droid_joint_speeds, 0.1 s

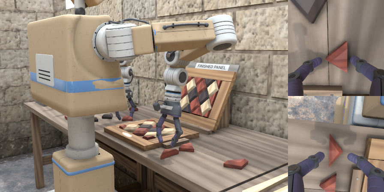R joints 98 28 -115 127 -68 2 93, 243 -210 136, -17 -1 -98, -7 100 0, 46, tips 0 -31 146, 0 31 147. L joints 100 38 -126 99 -59 2 -27, 385 313 104, -1 0 -100, 100 6 -1, 56, tips 0 37 146, 0 -36 147. Torso joints 538. Base. Camera -424 -1027 487, 56 81 -17, 82 -57 -1

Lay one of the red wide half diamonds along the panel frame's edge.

[0.00, 0.00, 0.00, 0.00, 0.00, 0.00, 0.00, 0.63, 0.000, 0.000, 0.000, 0.000, 0.000, 0.000, -0.06, -0.02, 0.00, -0.06, 0.04, -0.02, -0.03, 0.55, 0.000, 0.000, 0.000, 0.000, 0.000, 0.000, 0.000, 0.000, 0.000, 0.00]
